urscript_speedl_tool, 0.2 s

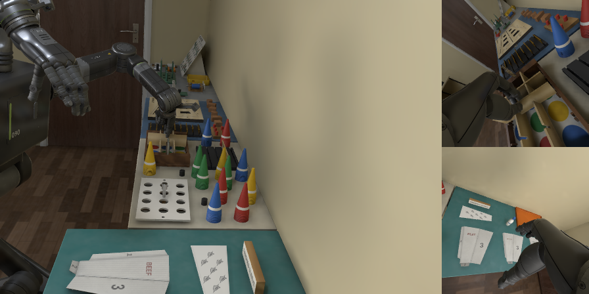R -290 245 760, 0 100 0, 95 0 -32, 96, tips 15 -12 123, 21 106 124, 4 106 125, -13 107 122, -28 104 102. L -158 593 1545, -7 99 11, 12 12 -99, 0, tips 16 -41 124, 24 -54 126, 7 -54 125, -10 -43 55, -22 -42 51. Base. Camera 680, 4 38 93, 99 -10 0

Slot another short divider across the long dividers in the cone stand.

speedl(in_tool([0.000, 0.000, 0.000, 0.00, 0.00, 0.00]), a=5) # right
rq_move(0) # right
set_thumb([0.000, 0.000, 0.000]) # right
set_index([0.000, 0.000, 0.000]) # right
set_middle([0.000, 0.000, 0.000]) # right
set_ring([0.000, 0.000, 0.000]) # right
set_little([0.000, 0.000, 0.000]) # right
speedl(in_tool([0.006, 0.010, 0.003, 0.00, 0.00, 0.02]), a=5) # left
rq_move(255) # left
set_thumb([0.000, 0.000, 0.000]) # left
set_index([0.000, 0.000, 0.000]) # left
set_middle([0.000, 0.000, 0.000]) # left
set_ring([0.000, 0.000, 0.000]) # left
set_little([0.000, 0.000, 0.000]) # left
set_base([0.000, 0.000, 0.00])
